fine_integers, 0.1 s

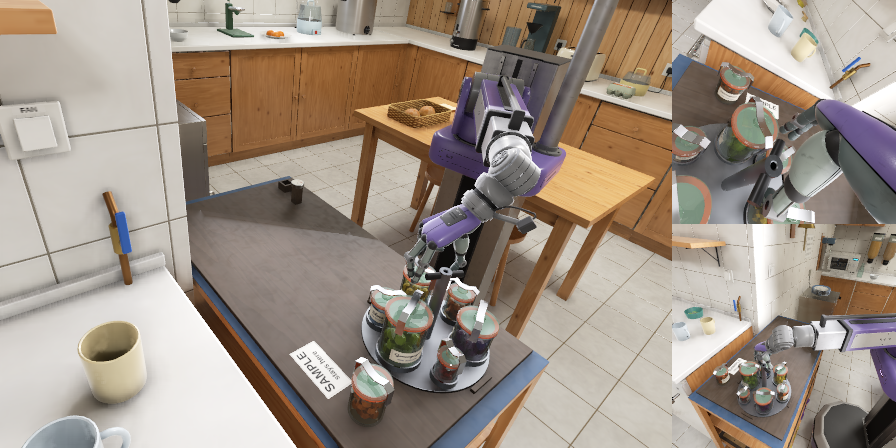R 659 183 188, 0 0 -100, 82 -57 0, 73, tips 10 1 119, 24 89 123, 6 89 123, -9 31 78, -18 32 70. Base. Camera 1294 390 674, -69 -48 -54, -63 77 11
65909,18329,18796,27770,14623,-42,7285,1046,136,11945,2372,8926,12284,603,8917,12299,-871,3132,7832,-1831,3206,7004,0,0,0

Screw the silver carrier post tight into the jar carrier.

65970,19018,18822,27857,14481,-13,8127,2435,-756,11844,2371,8946,12297,598,8937,12295,-876,3125,7796,-1812,3221,7052,-6,4,2
